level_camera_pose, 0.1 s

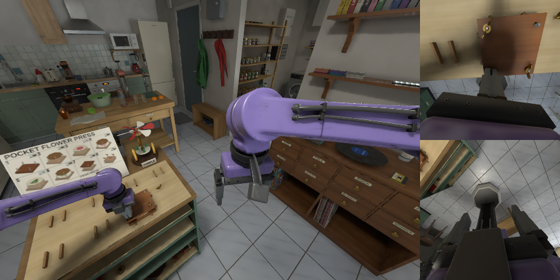R 73 311 215, 0 100 0, 99 0 14, 94. L -344 600 325, 0 100 0, 93 0 37, 2. Camera 1538, 0 57 82, 100 0 0
R518578304500600500599500514094 L414650331500600500593500537002

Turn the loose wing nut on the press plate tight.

L414650332500600500598500520000
